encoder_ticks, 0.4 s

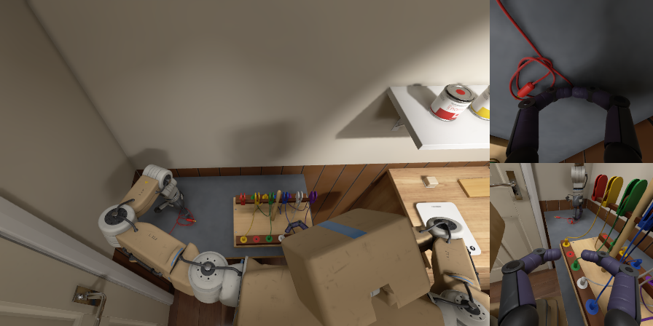R joints 68 28 -107 136 5 -33 150, 227 90 158, 14 95 -29, 99 -14 0, 28, tips 0 -23 130, 0 22 131. L joints 81 77 -94 91 -72 0 -25, 335 519 -2, 7 -6 -100, 63 77 0, 0, tips 0 8 129, 0 -5 130. Torso joints 505. Base. Camera -75 182 1012, 57 9 -82, 15 -99 0
2820,2361,832,3594,2104,1673,3751,28,0,-23,130,0,22,131,2973,2920,981,3083,1231,2044,1760,0,0,8,129,0,-5,130,505,0,0,2048

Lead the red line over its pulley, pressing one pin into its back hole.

2820,2362,832,3595,2104,1672,3750,28,0,-23,130,0,22,131,2981,2923,986,3088,1219,2045,1763,0,0,4,127,0,2,127,505,0,0,2048
